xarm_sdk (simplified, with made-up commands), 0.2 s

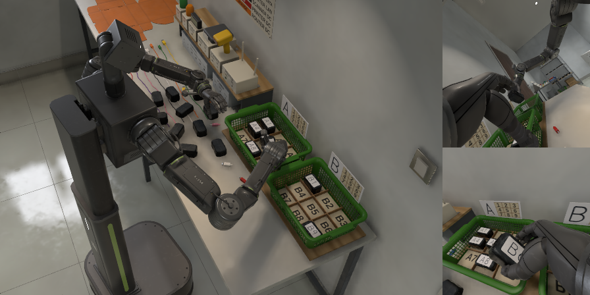R 522 -270 1007, 3 72 -69, 97 -17 -14, 45, tips 13 9 104, 17 67 105, 3 67 105, -10 67 102, -23 66 92. L 459 4 995, -16 -77 -62, -2 63 -78, 81, tips 13 15 101, 18 -93 102, 3 -94 103, -10 -94 99, -23 -92 83. Base. Camera -399 -1187 2370, 41 55 -73, 81 -59 1
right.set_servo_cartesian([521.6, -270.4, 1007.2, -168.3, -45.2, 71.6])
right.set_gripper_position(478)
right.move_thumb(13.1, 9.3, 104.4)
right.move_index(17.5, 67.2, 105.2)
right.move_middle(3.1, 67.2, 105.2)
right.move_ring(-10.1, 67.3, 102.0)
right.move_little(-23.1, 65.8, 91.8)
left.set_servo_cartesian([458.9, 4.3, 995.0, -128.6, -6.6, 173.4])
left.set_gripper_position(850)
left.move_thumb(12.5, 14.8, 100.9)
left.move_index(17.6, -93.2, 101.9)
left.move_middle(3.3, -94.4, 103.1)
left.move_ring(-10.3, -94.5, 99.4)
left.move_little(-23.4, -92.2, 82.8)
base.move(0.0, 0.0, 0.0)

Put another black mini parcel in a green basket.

right.set_servo_cartesian([532.3, -347.0, 993.4, -172.9, -34.2, 75.1])
right.set_gripper_position(320)
right.move_thumb(13.9, 27.9, 101.4)
right.move_index(17.4, 56.5, 104.0)
right.move_middle(3.3, 60.6, 104.1)
right.move_ring(-10.4, 65.7, 102.3)
right.move_little(-22.7, 65.2, 92.0)
left.set_servo_cartesian([460.6, 0.5, 972.0, -142.0, -4.9, 171.2])
left.move_thumb(12.6, 15.0, 100.9)
left.move_index(17.8, -93.7, 102.1)
left.move_middle(3.2, -94.6, 103.1)
left.move_ring(-10.3, -94.4, 99.4)
left.move_little(-23.3, -92.4, 83.1)
base.move(0.0, 0.1, 0.0)
